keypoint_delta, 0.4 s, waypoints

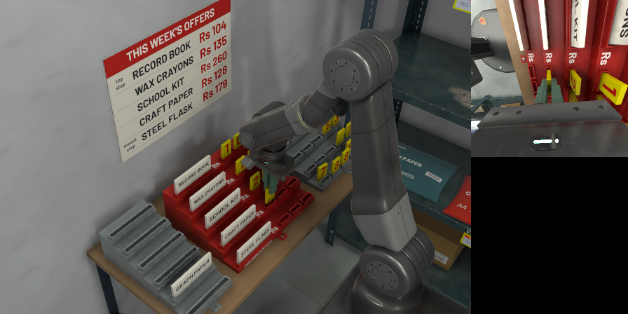R 90 1018 1021, 1 100 0, -76 0 65, 7. Base. Camera 1129, 0 67 75, 100 0 0

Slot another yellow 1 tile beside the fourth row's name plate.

R500515500495499504505499495 B500500500
